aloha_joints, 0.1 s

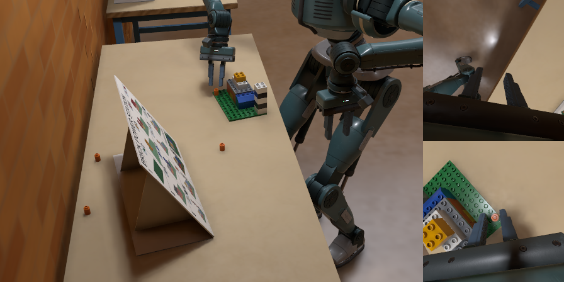R joints 89 68 -120 136 -130 49 39, 349 -194 54, 32 28 -91, 67 -75 0, 23. L joints 119 81 -121 116 -87 87 -74, 371 379 168, 0 0 -100, 95 -31 0, 39. Torso joints 334. Base. Camera 1271 1176 977, -45 -69 -58, -82 57 -4
[2.079, 1.407, -2.105, 2.031, -1.511, 1.511, -1.285, 0.36, 1.545, 1.194, -2.089, 2.371, -2.275, 0.851, 0.680, 0.21, 0.334, 0.000, 0.000, 0.000]

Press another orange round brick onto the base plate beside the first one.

[2.077, 1.406, -2.106, 2.030, -1.512, 1.509, -1.285, 0.36, 1.599, 1.123, -2.043, 2.339, -2.171, 0.889, 0.686, 0.53, 0.335, 0.000, 0.000, 0.000]
